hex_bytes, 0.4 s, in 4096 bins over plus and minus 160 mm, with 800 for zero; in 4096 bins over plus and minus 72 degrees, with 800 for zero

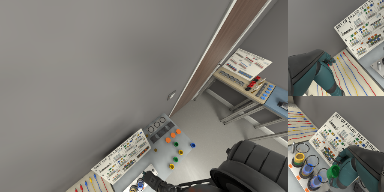R 35 857 -102, 0 100 0, -84 0 54, 33, tips 15 22 124, 24 70 125, 6 70 125, -11 42 56. L -247 814 -354, 0 100 0, 59 0 -81, 96, tips 15 12 123, 21 -106 124, 4 -106 125, -13 -107 122. Base. Camera 1057, 0 83 56, 100 0 0

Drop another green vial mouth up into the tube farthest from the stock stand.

C4F9828A080C805744CDF800800800800800800800800800800800800800800800800800800000800800800800800800800800800800800800800800800
